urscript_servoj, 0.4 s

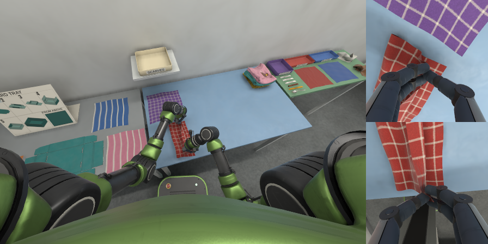R joints -17 -17 119 45 -94 104, 324 -56 838, -2 8 -100, 16 -98 -9, 0, tips 0 -4 142, 12 5 145, -12 6 145. L joints -22 13 83 21 -64 142, 555 -2 807, 0 5 -100, 56 -83 -4, 0, tips 0 3 141, 12 -4 144, -12 -6 145. Torso joints 646. Base. Camera 98 -3 1634, 48 -2 -88, -4 -100 0
servoj([-0.2910, -0.2962, 2.0829, 0.7786, -1.6359, 1.8164]) # right
rq_move(255) # right
set_thumb([0.000, -0.004, 0.142]) # right
set_index([0.012, 0.005, 0.145]) # right
set_middle([-0.012, 0.006, 0.145]) # right
servoj([-0.3840, 0.2319, 1.4528, 0.3663, -1.1256, 2.4750]) # left
rq_move(255) # left
set_thumb([0.000, 0.003, 0.141]) # left
set_index([0.012, -0.004, 0.144]) # left
set_middle([-0.012, -0.006, 0.145]) # left
set_torso([0.646])
set_base([0.000, 0.000, 0.0000])

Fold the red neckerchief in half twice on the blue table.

servoj([-0.3822, -0.2837, 2.1223, 0.7548, -1.6149, 1.9175]) # right
set_thumb([0.000, 0.008, 0.137]) # right
set_index([0.012, -0.005, 0.140]) # right
set_middle([-0.012, -0.005, 0.140]) # right
servoj([-0.3590, 0.2228, 1.5533, 0.3732, -1.2571, 2.4096]) # left
set_thumb([0.000, -0.004, 0.138]) # left
set_index([0.012, 0.000, 0.142]) # left
set_middle([-0.012, 0.000, 0.142]) # left
